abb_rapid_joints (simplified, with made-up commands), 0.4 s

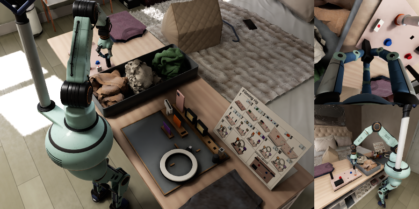R joints -33 39 92 -1 41 -42, 455 315 926, 2 6 -100, 26 96 7, 18, tips 0 -15 145, 16 9 146, -16 9 145. Torso joints 306. Base. Camera -518 -865 2098, 53 42 -74, 62 -79 -1
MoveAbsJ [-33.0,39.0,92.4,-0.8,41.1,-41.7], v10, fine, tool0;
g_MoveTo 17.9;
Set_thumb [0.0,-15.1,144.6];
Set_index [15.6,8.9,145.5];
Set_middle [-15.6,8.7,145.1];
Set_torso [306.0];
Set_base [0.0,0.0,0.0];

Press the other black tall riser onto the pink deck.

MoveAbsJ [-32.9,40.6,92.2,-0.9,39.8,-41.7], v30, fine, tool0;
g_MoveTo 28.0;
Set_thumb [0.0,15.0,121.8];
Set_index [-24.6,-14.3,106.9];
Set_middle [23.5,-13.4,107.7];
